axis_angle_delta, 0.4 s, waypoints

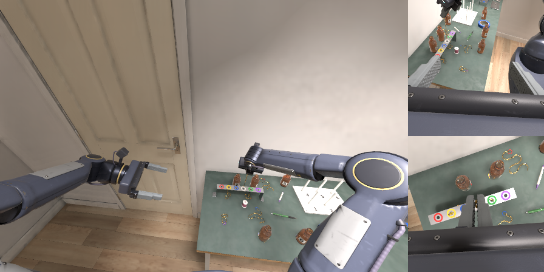R 544 -280 1033, 44 -20 -87, -40 -92 1, 4. L 379 129 1187, 0 -92 -40, -100 -3 7, 110. Base. Camera 61 -6 1608, 82 -5 -57, -6 -100 0

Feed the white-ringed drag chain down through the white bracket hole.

right gripper: 0.0
left position: 0.0 0.0 0.0; rotation: 0.99 0.06 0.08 0.8
base: 0.0 0.0 0.0
